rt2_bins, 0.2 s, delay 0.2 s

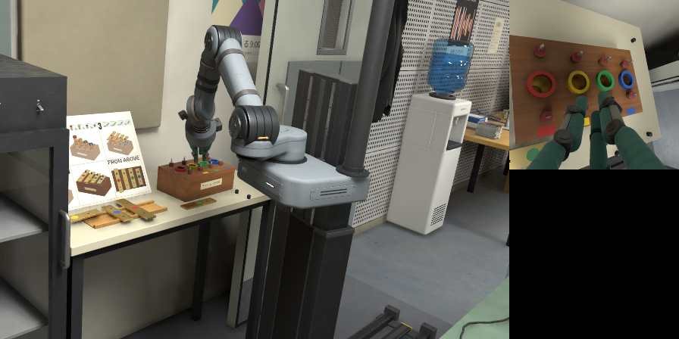R 67 -448 150, -37 -59 -72, -36 -62 69, 18. Base. Camera 944 1162 690, -54 -79 -30, -84 53 12

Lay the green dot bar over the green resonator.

0 144 151 126 119 133 103 242 128 128 128
